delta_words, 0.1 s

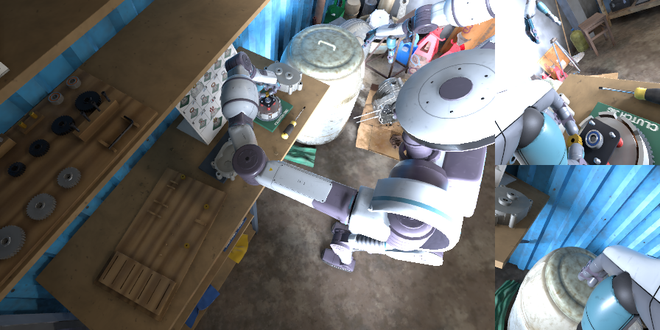R 560 1033 1072, 1 100 0, -68 0 73, 119, tips 21 -14 152, 30 130 154, 6 130 155. L 34 1096 892, 1 100 1, -92 1 -38, 3, tips 25 -41 132, 27 -76 134, 9 -54 90. Base. Camera 1185, -5 90 43, 100 5 0

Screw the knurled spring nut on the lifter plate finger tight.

R right 0t500500500 L up 1 away 1 cw 4 close 3t502483492i503517492m500500496 B500500500
